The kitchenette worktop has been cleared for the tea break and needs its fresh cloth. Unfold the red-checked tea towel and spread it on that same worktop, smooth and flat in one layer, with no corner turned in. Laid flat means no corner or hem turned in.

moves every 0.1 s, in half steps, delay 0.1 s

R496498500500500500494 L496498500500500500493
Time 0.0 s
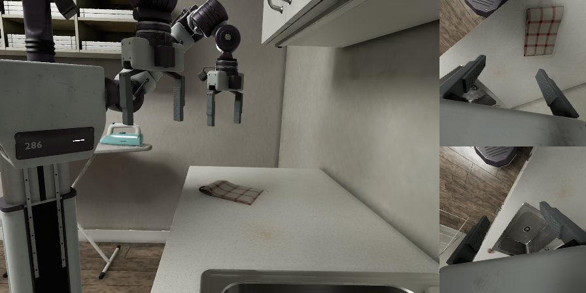C512 R470518392500600500569500572104e410448376 L505528464500600500570500572104e476448518

R492504497502492502500 L498504504500506500500
R485510493506480504486e493498492 L503514508500514500485e496496498
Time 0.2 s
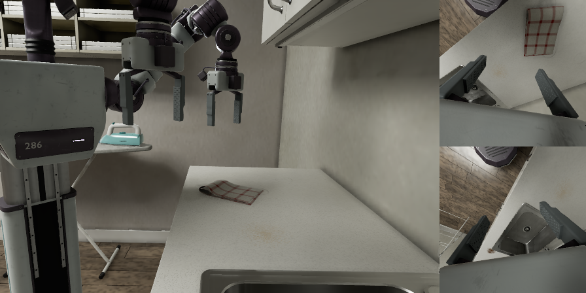C512 R469518392500600500569500572102e410448376 L505528464500600500570500572099e476448518

R481518487510472497500e478496465 L507524512500522500500e496498500
R477520484511472489494e459498433 L509530517500528498489e506508506
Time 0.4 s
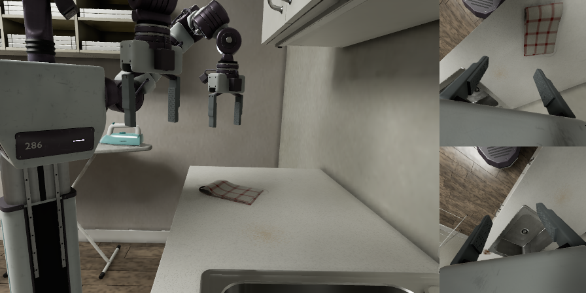C512 R468520391498600503562499578090e410448375 L506530465500600500574500567088e475448518

R475524482511474481500e452508413 L507534518500532498500
R475524482510474477500e450518411 L509536519500534500500
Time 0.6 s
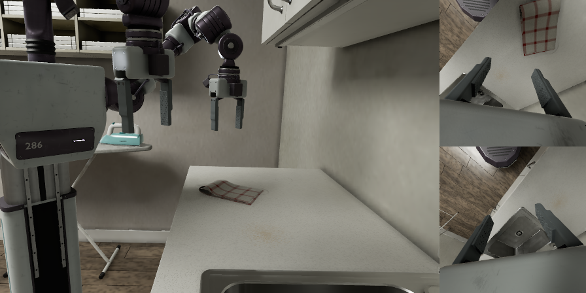C512 R466523389503600507554493584085e405447368 L507534467500600500581500559081e475449519

R477524484511472479500e452526417 L511538519500536500500
R477524486511472479500 L513538519500536498500
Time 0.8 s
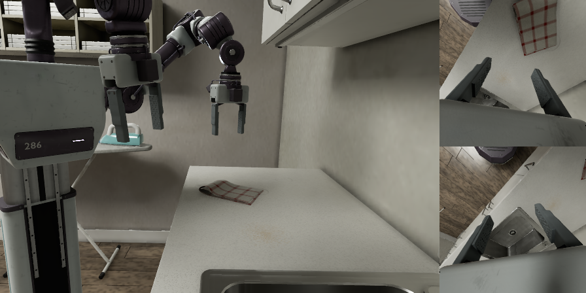C512 R464525387510599511544486588085e399449358 L509538469499600500588501548081e477451520

R477524486509470481500 L511538519500534498500
R475524484509468481500 L509538519500534500500
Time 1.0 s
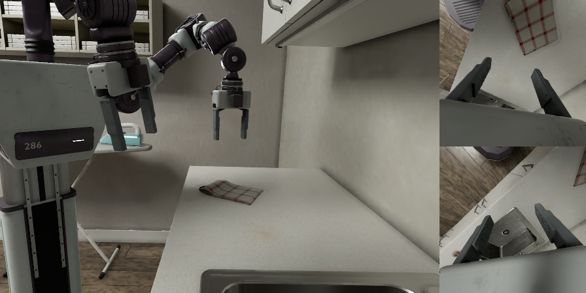C512 R462528386516597516534480592085e395452350 L510542471500600500593500536081e479454522

R475522482507470479500 L507536518500534500500
R473524482507470479500 L507538516502534498500
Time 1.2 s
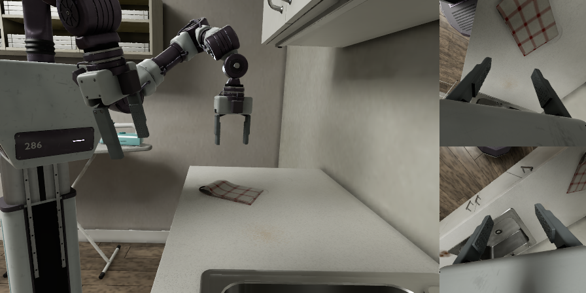C512 R460531384520596521521475595085e390455343 L512546473499600500597501524081e480457523

R475524482505470480500 L507538516502534498500
R475524482505470480500 L507538516500534500500
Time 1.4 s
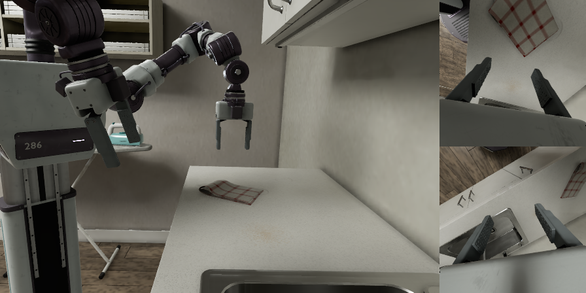C512 R457533382525594525509472596085e384459337 L513551474500600500599500511081e482459524

R475524482504470478500 L509538515500534500500
R475522482502470478500e449538459 L509538513500534498500
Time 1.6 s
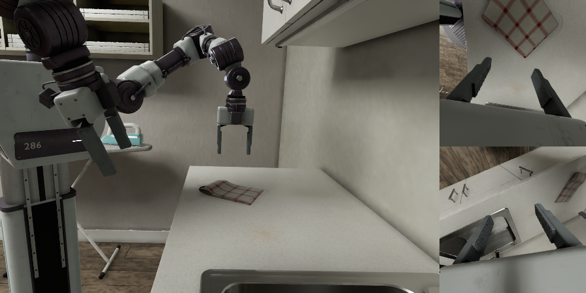C512 R455536380529591529496471595085e380463332 L514555476499600500600501499081e483462525

R475524482502472476500e447538464 L507536514500534498500
R475522482502472476500 L505536514500534500500
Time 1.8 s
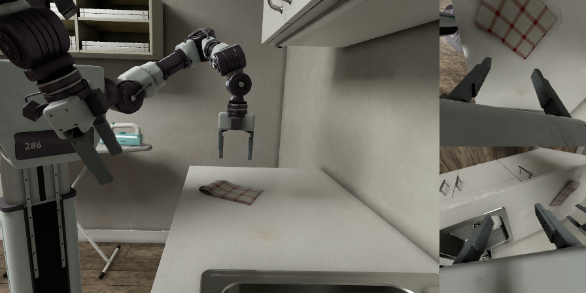C512 R453539378533588533483471594085e374467327 L515559477500600500599500486081e485464525

R475522482502472476500 L505538512500534500500
R475522482500474476500 L505538512500534498500
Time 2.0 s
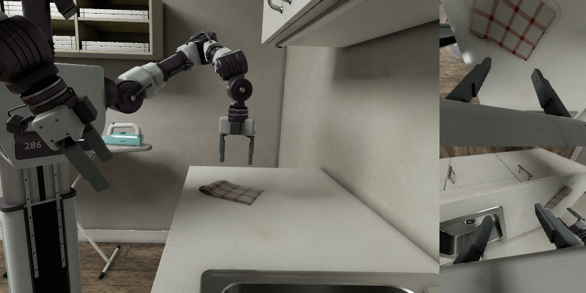C512 R450541376537585538471472591085e368471324 L516563479499600500596500473081e486466526

R475522482500474474500 L505536510500534498500
R475522482500474474500 L503536512500534500500
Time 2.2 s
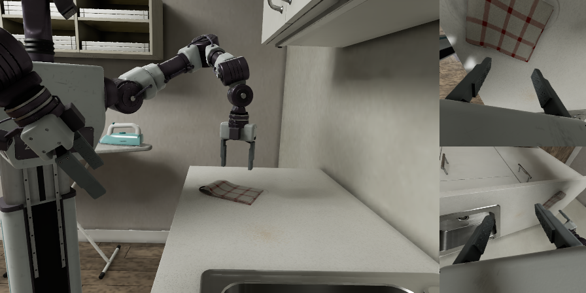C512 R448544374541581542460475588085e362476320 L517568480500600500592500461081e487469527

R475522482498476472500 L503536510500534500500
R475522482498476472500 L503538508500534498500
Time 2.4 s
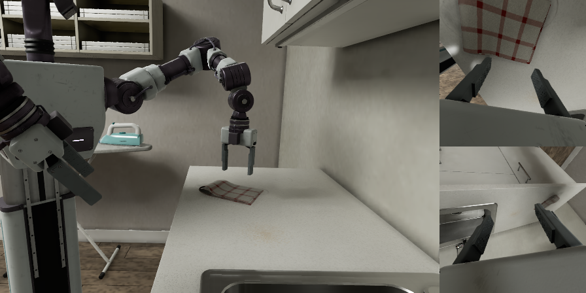C512 R446546372545577546449480584085e356482318 L517572481499600500587500450081e488471527

R475522482498476472500 L503536510502534498500
R475522482498478472500 L503536508500534500500
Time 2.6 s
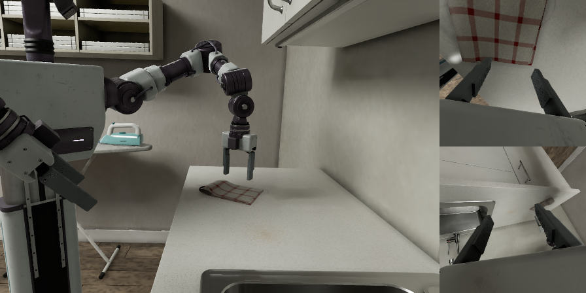C512 R443549370548573549440486579085e350487316 L518576482500600500579500439081e490474527

R477518484498480474500 L502532506500530500500
R479516487496484478500 L502526506500524498500
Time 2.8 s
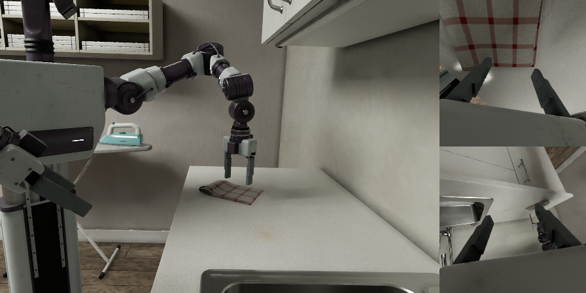C512 R441551368551568552433493574085e344492315 L519580482499600500571500430081e491476527

R487510491497490486500 L500516504500516498500
hold
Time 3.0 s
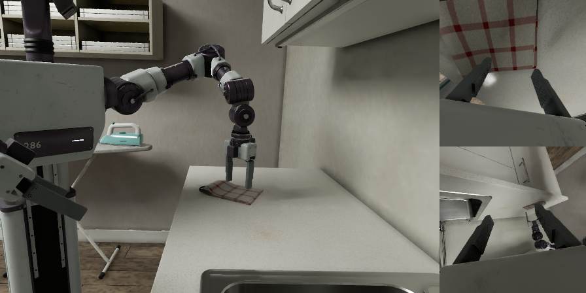C512 R439553367553565554429499570085e340496315 L519582483500600500566500424081e492478527

hold
hold
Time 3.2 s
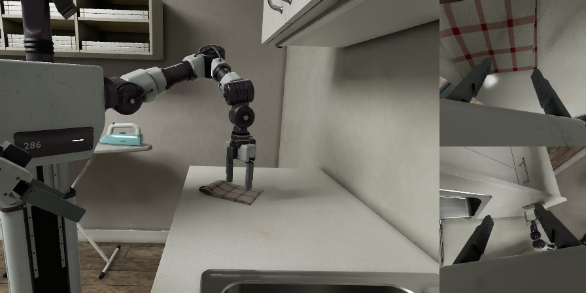C512 R439553367553564555428500570085e339497315 L519583483500600500564500423081e492478527

hold
hold
R496498500
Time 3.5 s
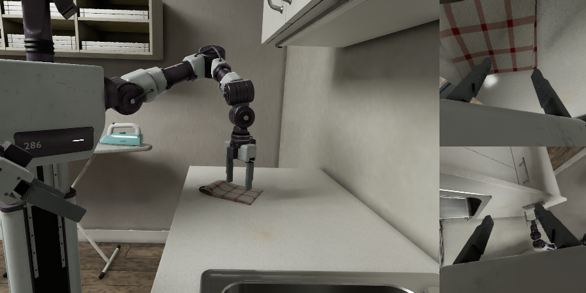C512 R439553367553564555428500570085e339497315 L519583483500600500564500423081e492478527

R494498500 L494496500
hold
L494496502
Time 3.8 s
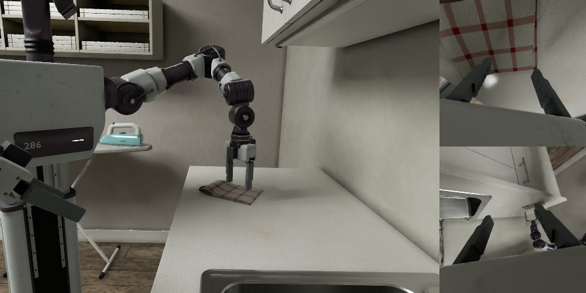C512 R439553367553564555428500570085e338497315 L519583483500600500564500423081e492478527

hold
hold
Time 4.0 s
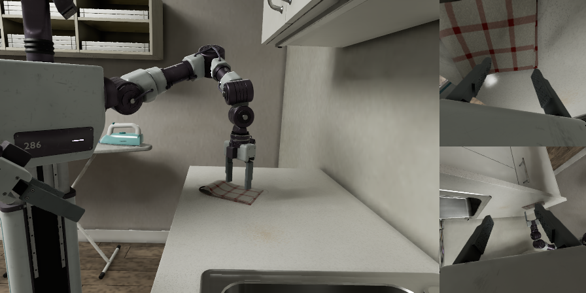C512 R439553367553564555428500570085e338497315 L519583483500600500564500423081e492478527

L496510498
L494524498
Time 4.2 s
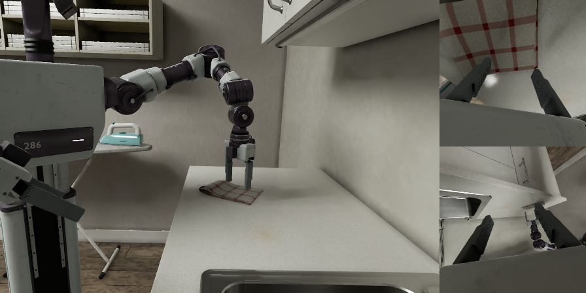C512 R439553367553564555428500570085e338497315 L519583483500600500564500423081e492478527

L494532498
L494532498
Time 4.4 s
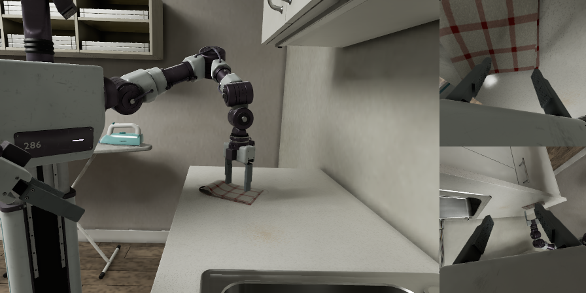C512 R439553367553564555428500570085e338497315 L518585483500600500564500423081e493480527

R496498502 L494530498
L496524500
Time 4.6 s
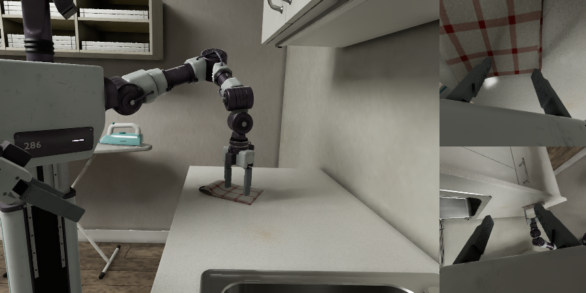C512 R439553367553565555428500570085e338497315 L518589482500600500564500423081e494482527

L496516502
L496512500
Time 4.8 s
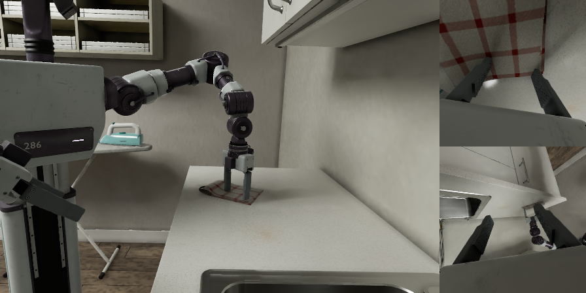C512 R439553367553565555428500570085e338497315 L518592482500600500564500423081e495484526

hold
L498502500500500500497
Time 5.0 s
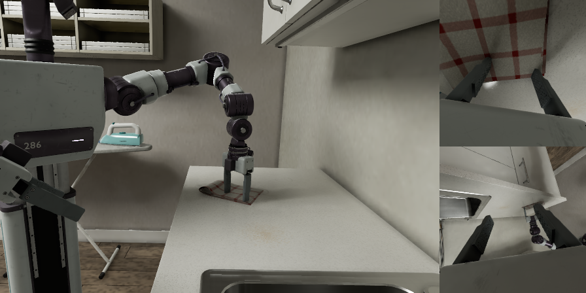C512 R439553367553564555428500570085e338497315 L518593482500600500564500423081e495485526

hold
L498502500500500500490
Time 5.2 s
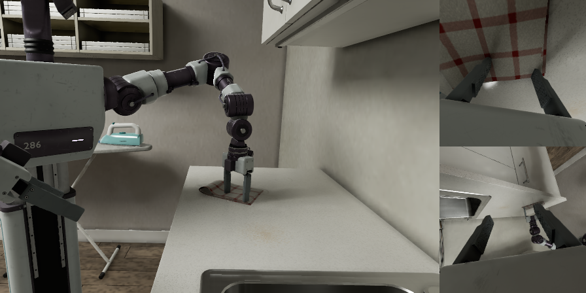C512 R438553367553564555428500570085e338497315 L518593482500600500564500423080e496485526

L496502500498500500505
L496500502498500500506
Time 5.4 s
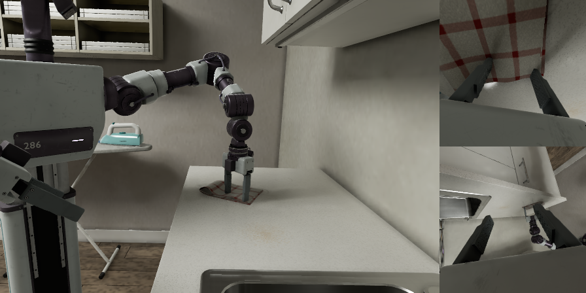C512 R438553367553564555428500570085e338497315 L518593482500600501564500423074e496485526

hold
hold
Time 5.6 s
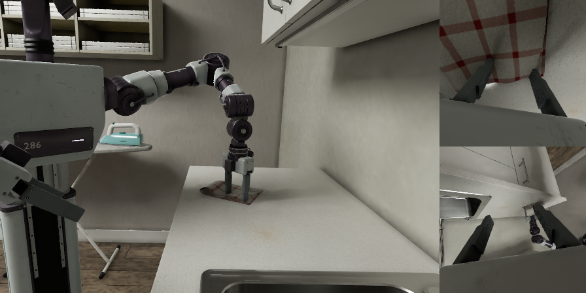C512 R439553367553564555428500570085e338497315 L518593482500600500564500423074e495485526

L498502500
hold
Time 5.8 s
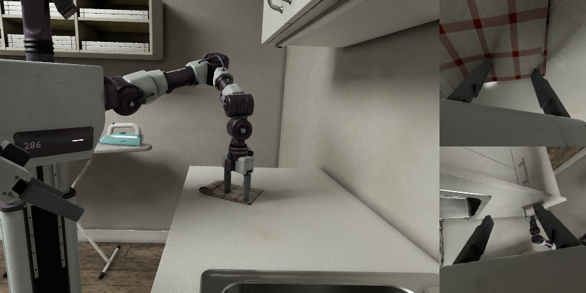C512 R438553367553564555428500570085e338497315 L517593482500600500564500423079e495485526

hold
L498504502500500500492
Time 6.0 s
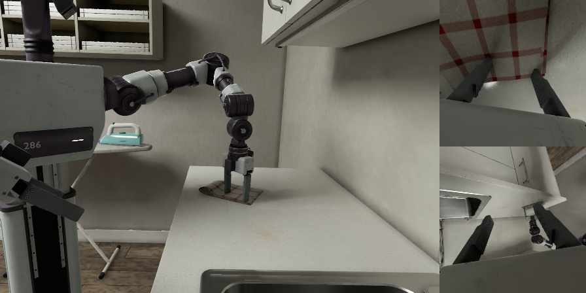C512 R438553367553564555428500570085e338497315 L518593482500600500564500423079e496485526

L498506502500500500490
L498506500500500500490
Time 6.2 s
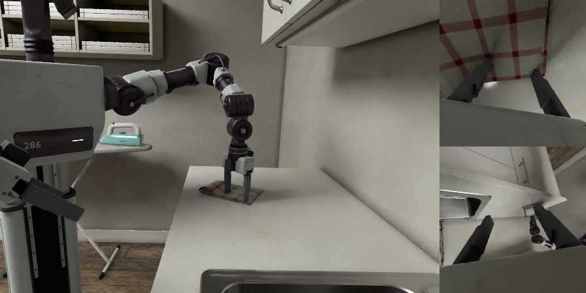C512 R438553367553564555428500570085e338497315 L518593482500600500564500423077e496485526

L498506500500500498490
L498506502500500498490
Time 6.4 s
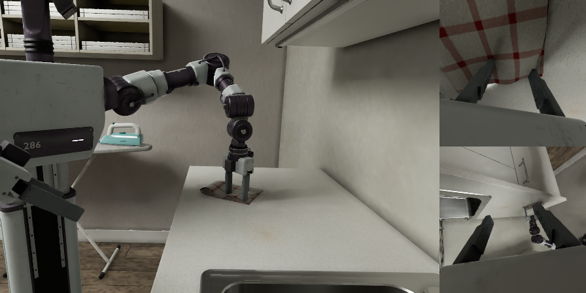C512 R438553367553564555428500570085e338497315 L518594482500600500564500423067e496485526

L498506502498500500490
L498506502498500500490
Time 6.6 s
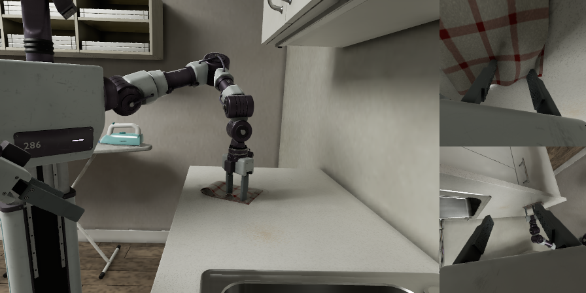C512 R438553367553564555428500570085e338497315 L517594482500600500564500423058e496486526

L498506500500500500490
L498504500500500500492
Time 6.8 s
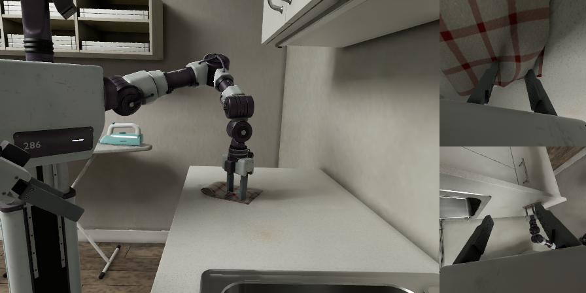C512 R438553367553564555428500570085e338497315 L517595482500600500564500423048e496486526

L500504500500500500490
L498506502500500498490
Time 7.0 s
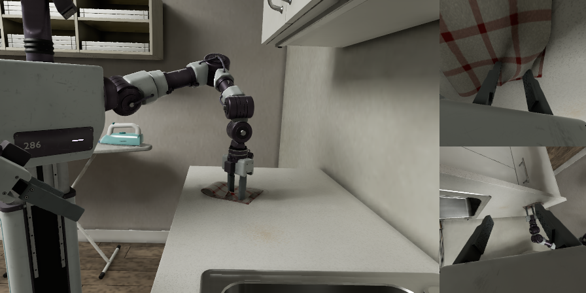C512 R438553367553564555428500570085e338497315 L517595482500600500564500423040e496486526

L498506502500500498490
L498504502
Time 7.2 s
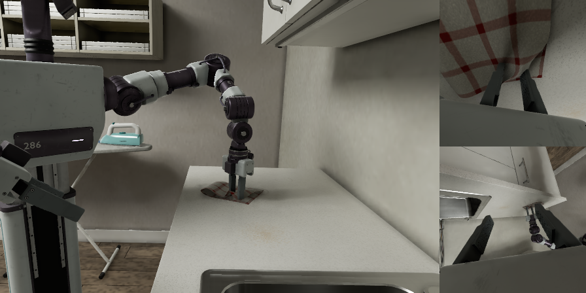C512 R439553367553564555428500570085e338497315 L518596482500600500564500423030e496486526

L498506502500498500490
hold
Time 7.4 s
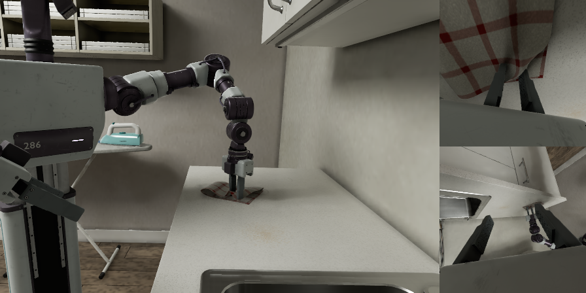C512 R438553367553564555428500570085e338497315 L517596482500600500564500423026e496487526

L500506502500500500490
L500506500500500500492
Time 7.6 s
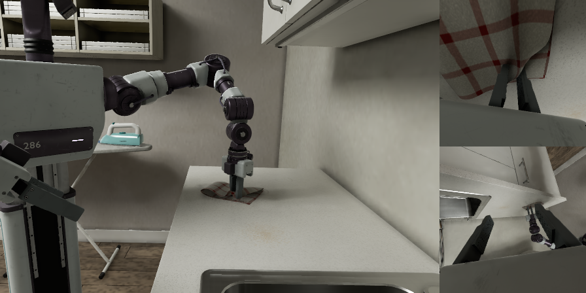C512 R438553367553564555428500570085e338497315 L517596482500600500564500424016e496487526

L498506500500500500494
L498504502
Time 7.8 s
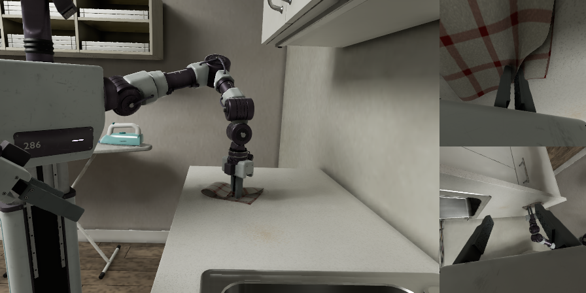C512 R438553367553564555428500570085e338497315 L518597482500600500564500423007e497487525

L498504502
hold
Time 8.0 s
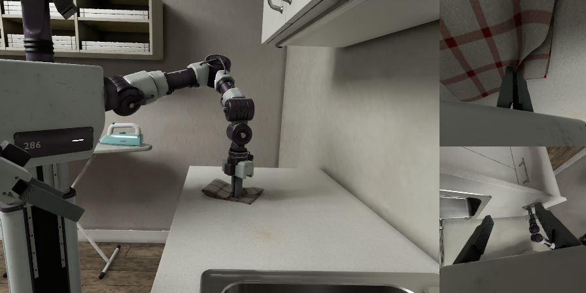C512 R438553367553564555428500570085e338497315 L518597482500600500564500423004e497487525

hold
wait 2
R502500502 L491484493498500500500
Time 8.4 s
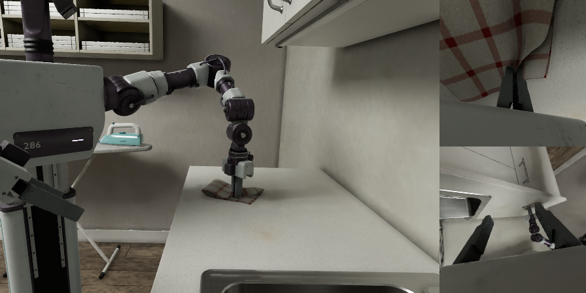C512 R438553367553564555428500570085e338497315 L518597482500600500564500423004e497487525

R504502502 L486460479498502500500
R504504502 L482436467498502498495
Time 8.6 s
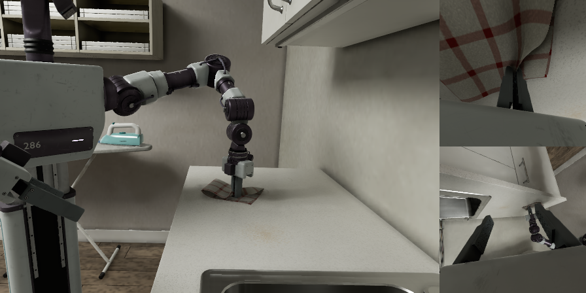C512 R439553367553564555428500570085e338497315 L517596481500600500564500423004e497487525

R502506502 L477422458496502500500
R502506502 L475414454496504500500
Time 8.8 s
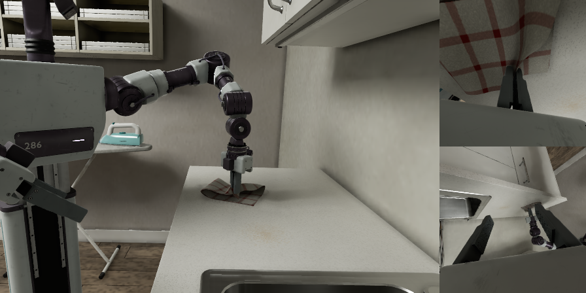C512 R440553367553565555428500570085e339497315 L516590478500600499563499423003e496483525

R502506504 L473412454496504500500
R504506504 L473414454496504500500
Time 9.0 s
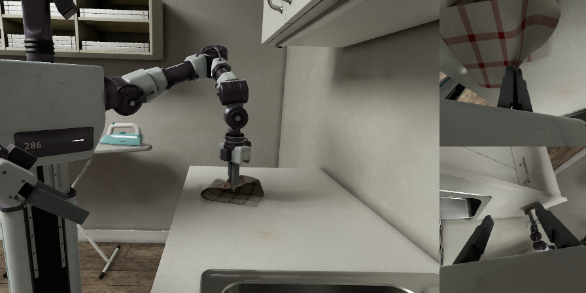C512 R440554367553565555428500570085e340497315 L513581473500600497563498422003e494477523

R506506504 L475416452
R506506504 L474416450496504500500
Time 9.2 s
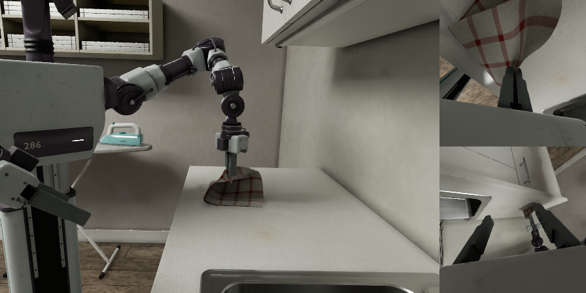C512 R441555367553564555428500570085e341498315 L511572468501600496562496421002e492471522

R504506504 L472416448496504500500
R504506504 L470416448496504500500
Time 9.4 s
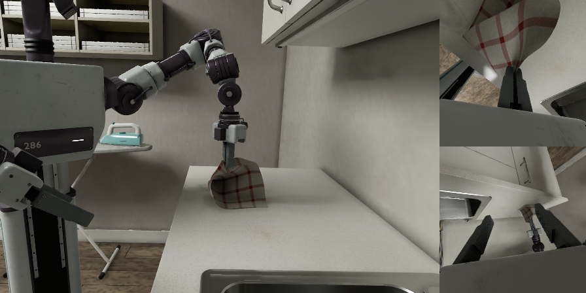C512 R442556368553564555428500570085e342498315 L508563463501600495561496421002e490464519

R504506504 L470418448496504502500
R506506504 L472418446494504502500
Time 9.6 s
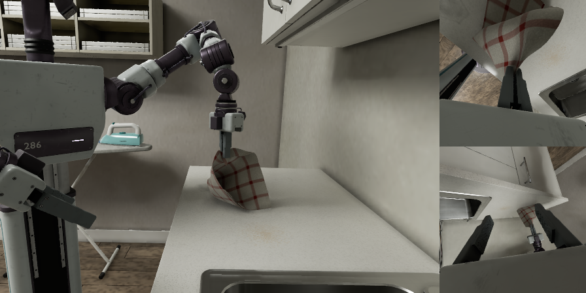C512 R443556368553564555428500570085e343498315 L506554458501600494560495420002e487458516

R506506504e516498501 L474420446494504500500
R506506504e512498499 L472420446496504500500
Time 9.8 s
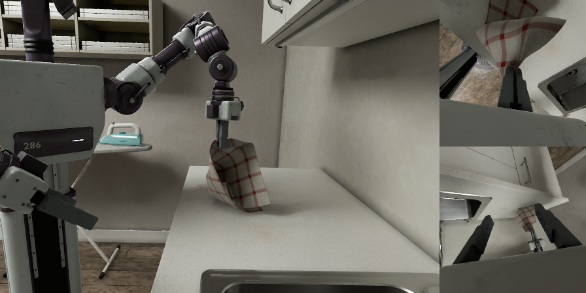C512 R443557368553564555428500570085e344499314 L503546452500600492559494419002e484453513

R506506504e512502499 L470420444496504500500e478462467
R506508504e512504499 L470420442496504500500e488474469
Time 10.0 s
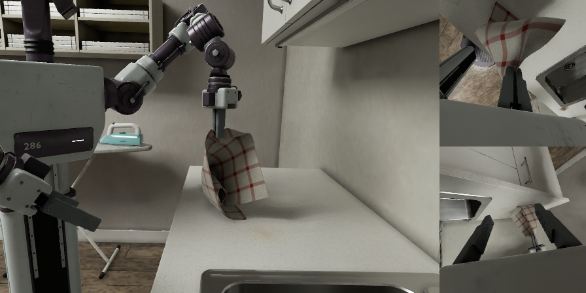C512 R444558369553564555428500570085e345498314 L500538446500600491558492419002e480448510

R506508504 L470426442496504500500e498484468
R506506504 L470426442494504500500e501486464
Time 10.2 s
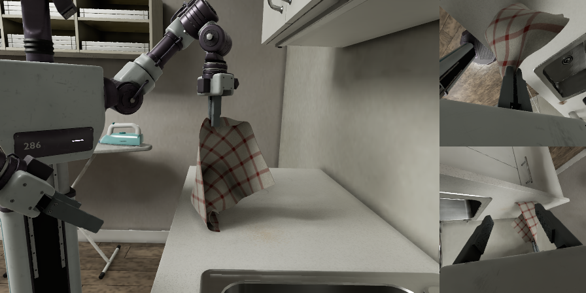C512 R445559369553564555428500570085e347499314 L497529440501599490557491418002e478445507

R506506504 L470426442494504500500e499482460
R506508506 L470426440494504500500e489476457
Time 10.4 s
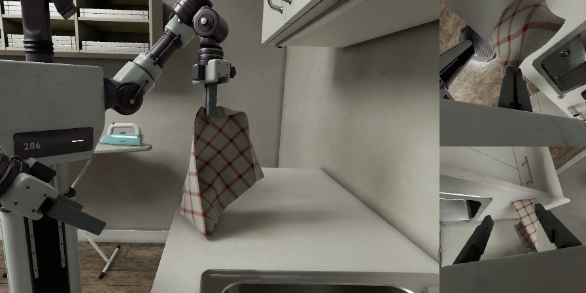C512 R446560369553564555428500570085e348499314 L494522434500599488556490417002e478443504

R506508506 L468428438494504500500e493480454
R506506504 L467428436490504499500e491482459
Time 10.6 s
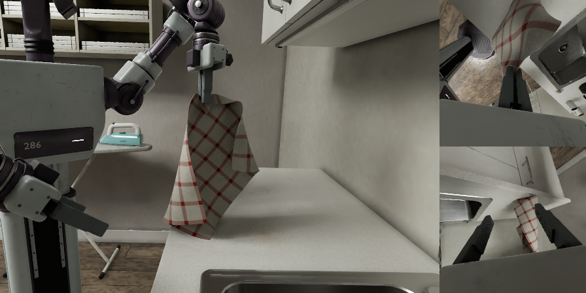C512 R447561370553564555428500570085e349499314 L491514427500599486554488417002e477441500

R508506503 L468434440486504499500
R506506506 L472444448484504501500
